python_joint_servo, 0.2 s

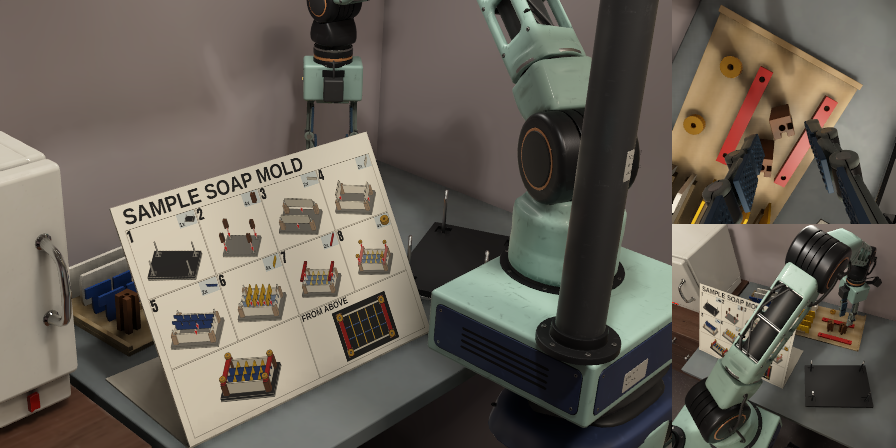R joints 27 47 16 80 -14 56 36, 588 -165 117, -1 0 -100, -69 -73 1, 44. Torso joints 425. Base. Camera -556 1011 796, 62 -65 -43, -71 -70 3
arm.servo_j([0.465, 0.819, 0.280, 1.398, -0.247, 0.973, 0.628])
arm.gripper.move(0.044)
torso.move(0.425)
base.move(0.000, 0.000, 0.000)

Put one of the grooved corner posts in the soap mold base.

arm.servo_j([0.463, 0.842, 0.280, 1.409, -0.261, 0.925, 0.653])
